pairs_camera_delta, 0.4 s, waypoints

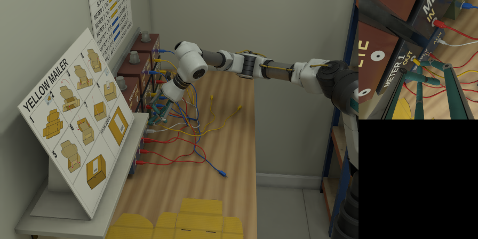R -117 4 1635, -58 64 50, 80 55 23, 37, tips 0 53 154, 8 9 199, -5 9 199. Base. Camera 1038, -3 -85 -53

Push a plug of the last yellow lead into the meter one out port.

position x=-22 y=-9 z=-2 rotation rx=+0.0 ry=-0.1 rz=+0.3 grip=-8 thumb thumb_x=+0 thumb_y=+0 thumb_z=+0 index index_x=-17 index_y=-6 index_z=-6 middle middle_x=+17 middle_y=-8 middle_z=-7
